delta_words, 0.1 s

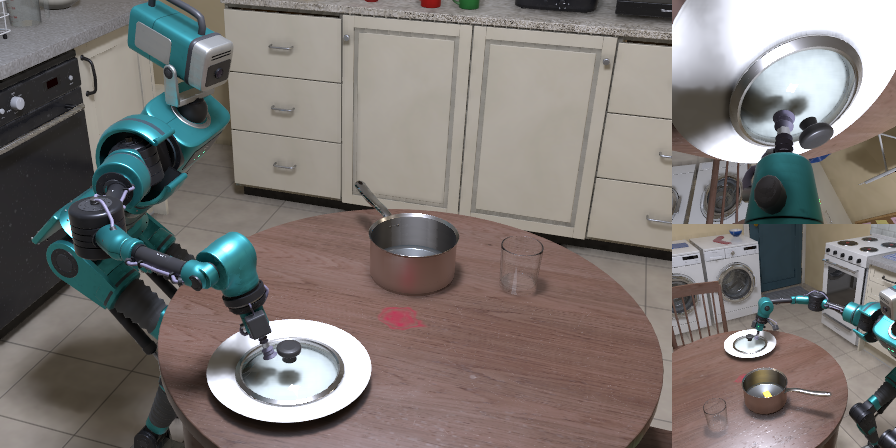R -109 819 1080, 32 94 -13, 90 -26 35, 0. Camera 858, 0 47 88, 100 0 0

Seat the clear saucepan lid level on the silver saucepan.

R right 1 up 5 tipaway 0
